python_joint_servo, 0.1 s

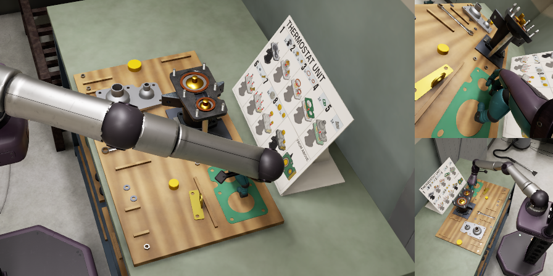R joints 37 93 42 27 -11 82 -117, 636 -191 834, 0 0 -100, 0 100 0, 27, tips 16 18 107, 16 77 107, 6 43 74, -10 40 66, -21 39 59. Torso joints 781. Base. Camera 175 -1045 2104, 26 61 -75, 94 -35 5
arm.servo_j([0.640, 1.624, 0.735, 0.476, -0.191, 1.424, -2.045])
arm.gripper.move(0.027)
arm.move_thumb(0.016, 0.018, 0.107)
arm.move_index(0.016, 0.077, 0.107)
arm.move_middle(0.006, 0.043, 0.074)
arm.move_ring(-0.010, 0.040, 0.066)
arm.move_little(-0.021, 0.039, 0.059)
torso.move(0.781)
base.move(0.000, 0.000, 0.000)

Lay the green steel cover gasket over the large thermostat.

arm.servo_j([0.636, 1.632, 0.735, 0.468, -0.191, 1.423, -2.047])
arm.gripper.move(0.028)
arm.move_thumb(0.017, 0.017, 0.107)
arm.move_ring(-0.010, 0.040, 0.065)
